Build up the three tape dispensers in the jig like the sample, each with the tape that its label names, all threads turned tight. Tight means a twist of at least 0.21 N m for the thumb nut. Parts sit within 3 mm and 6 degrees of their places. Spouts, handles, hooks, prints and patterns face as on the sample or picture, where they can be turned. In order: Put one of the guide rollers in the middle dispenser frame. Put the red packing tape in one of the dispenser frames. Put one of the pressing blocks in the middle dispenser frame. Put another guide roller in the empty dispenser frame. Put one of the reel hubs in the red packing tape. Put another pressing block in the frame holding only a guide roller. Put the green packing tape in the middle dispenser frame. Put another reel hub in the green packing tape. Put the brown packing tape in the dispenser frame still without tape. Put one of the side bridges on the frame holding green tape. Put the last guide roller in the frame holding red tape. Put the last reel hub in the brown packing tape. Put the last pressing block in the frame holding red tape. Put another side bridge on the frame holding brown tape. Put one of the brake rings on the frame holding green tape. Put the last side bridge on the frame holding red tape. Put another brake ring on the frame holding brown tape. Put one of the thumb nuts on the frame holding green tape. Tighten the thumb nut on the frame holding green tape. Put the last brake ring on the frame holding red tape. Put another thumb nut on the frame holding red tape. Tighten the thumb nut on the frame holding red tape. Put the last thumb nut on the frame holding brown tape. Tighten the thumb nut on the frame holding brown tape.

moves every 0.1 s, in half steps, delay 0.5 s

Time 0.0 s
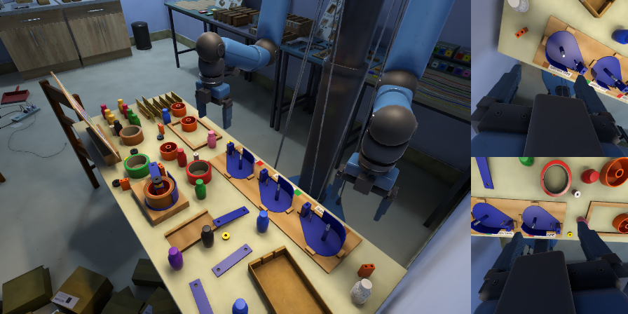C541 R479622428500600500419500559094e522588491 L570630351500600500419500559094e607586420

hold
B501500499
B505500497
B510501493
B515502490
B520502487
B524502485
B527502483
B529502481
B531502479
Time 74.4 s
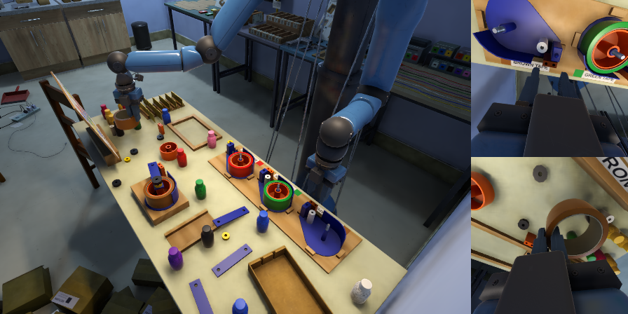C541 R394651474501600500400501510011e470588496 L558655381500600500436500577035e606605445

R504494498500500503500 B491530500
B488538500
B486543500
R505496497 B485546500
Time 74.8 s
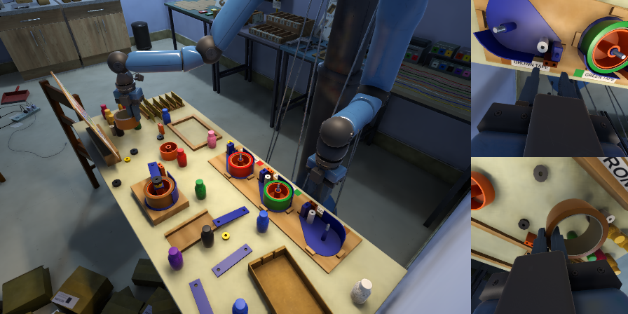C541 R394651474501600500400501510011e470588496 L559655381500600500436500577035e606605445

B486546500
B487543500
B488539500
B490532500
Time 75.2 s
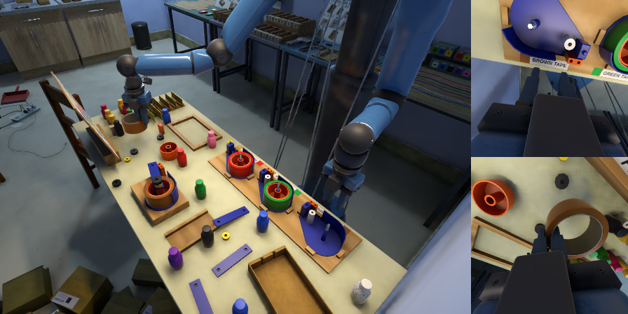C541 R406651466500600500400500510011e481588489 L571655373500600500436500577035e616605438

B493524500
B496514500
hold
hold
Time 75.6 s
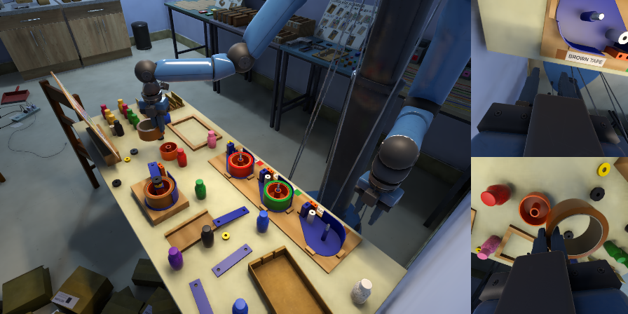C541 R424650454500600500400500510011e499588477 L589656361500600500436500577035e634605426

R499502502498508499500 B500500500
R507494495498516499500
R525488479500526500500
R541484466502532501500
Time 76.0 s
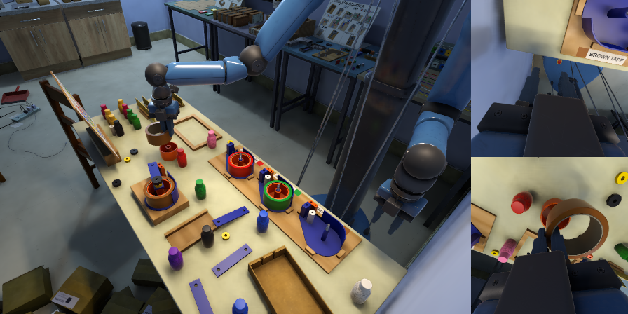C541 R433650449499600500400499510011e509588471 L598656355500600500436500577035e644605420

R552490460502534501500
R554494457500536500500
R557498454498536499500
R562498450498536499500
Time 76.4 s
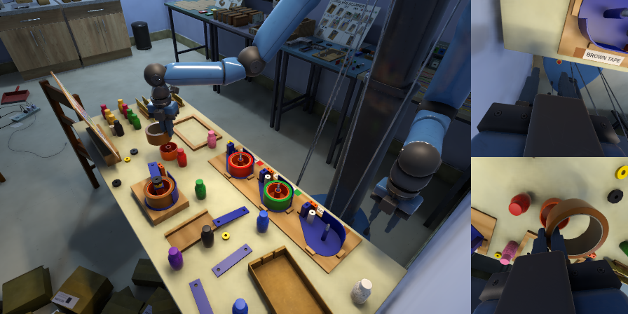C541 R433650449500600499402500518011e510589471 L596655356500600500436500577035e644605420

R569496445500536500500
R573494441500536500500
R574496439498536499500
R574498439498536499500
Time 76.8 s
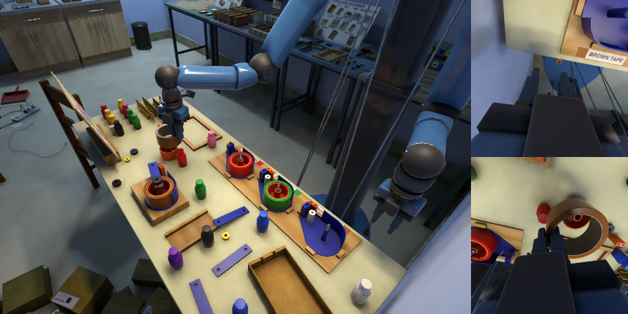C541 R445648439499600500410499544011e518593469 L597656356500600500436500577035e644605419

R574498439501536498500
R574498439500536500500
R578500437498536499500
R578498437498536499500
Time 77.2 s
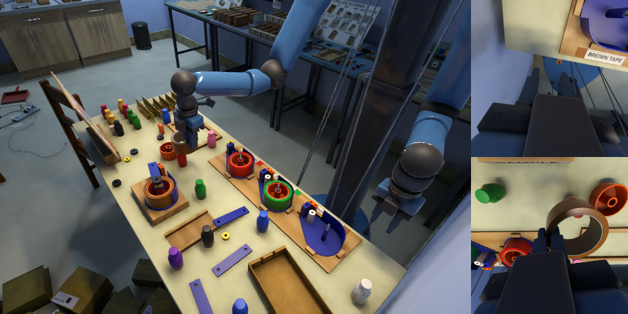C541 R460647427500600500426500567011e528598466 L597655356500600500436500577035e644605419

R579498436500536500500
R578498435500536500500
R578498435500536500500
R578500435498536499500
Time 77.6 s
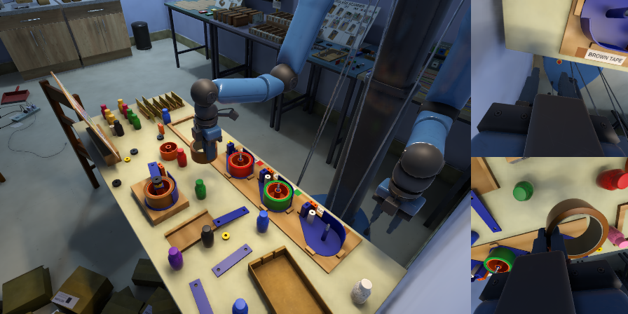C541 R477647413500600500447500585011e536601464 L597655356500600500436500577035e644605419

R578500437498536499500
R578498437500536500500
R576498436500536500500
R575500438498536499500
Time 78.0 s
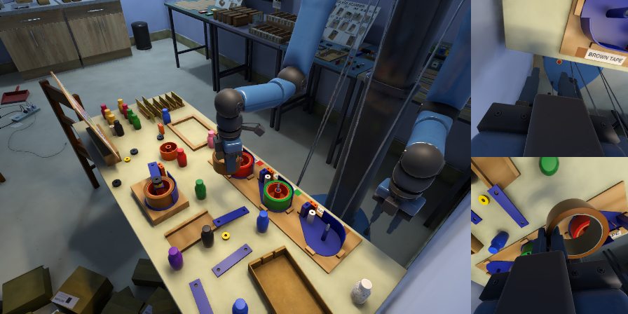C541 R494647398500600500472500596011e542601461 L597655356500600500436500577035e644605419

R575500438498536499500
R574500439500536500500
R573498441500536500500
R570498444498536499500
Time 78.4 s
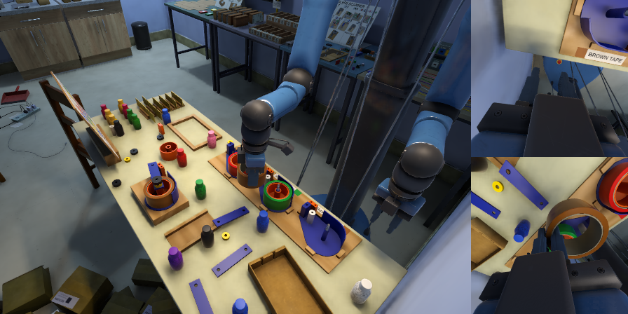C541 R512647384499600500499500600011e547601455 L597655356500600500436500577035e644605419

R569500445498536499500
R565500447500536500500
R561500449500536500500
R555500455498536499500
